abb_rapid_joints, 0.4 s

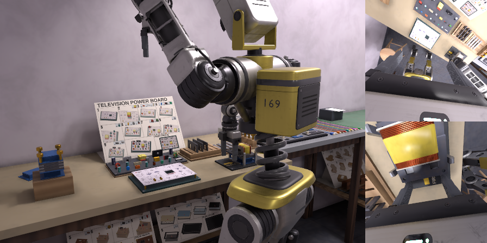R joints 87 66 -122 122 -112 61 -10, 321 -278 45, 0 0 -100, -95 31 0, 70. L joints 142 1 -120 60 -34 98 -132, 441 10 492, 0 0 -100, 0 -100 0, 110. Torso joints 463. Base. Camera -434 782 489, 68 -70 -22, -72 -70 -2
T_ROB_R: MoveAbsJ [86.9,66.1,-122.4,121.7,-111.8,61.4,-10.0], vmax, fine, tool0;
T_ROB_R: g_MoveTo 69.8;
T_ROB_L: MoveAbsJ [141.6,1.5,-120.0,59.7,-33.6,98.1,-132.1], vmax, fine, tool0;
T_ROB_L: g_MoveTo 110.0;
Set_torso [462.7];
Set_base [0.0,0.0,0.0];

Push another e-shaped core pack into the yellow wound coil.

T_ROB_R: MoveAbsJ [87.1,69.7,-122.9,122.2,-112.2,61.2,-13.0], vmax, fine, tool0;
Set_base [-0.1,0.0,0.0];
